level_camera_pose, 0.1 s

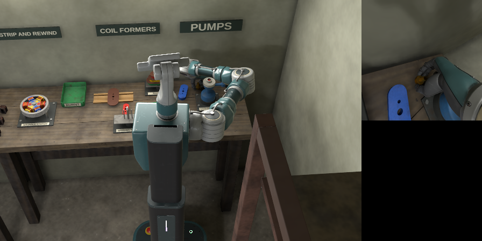R 101 1530 1693, 0 100 0, 74 0 67, 23, tips 15 26 124, 24 64 125, 6 64 125, -10 40 66, -22 39 59. Base. Camera 1545, 1 73 69, 100 -1 0
R525883673500600500574500567023t500500500i500500500m500500500r500500500l500500500 B500500500

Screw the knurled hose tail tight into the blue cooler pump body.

R525883673500600500574500567006t500503500i500495500m500496500r500501500
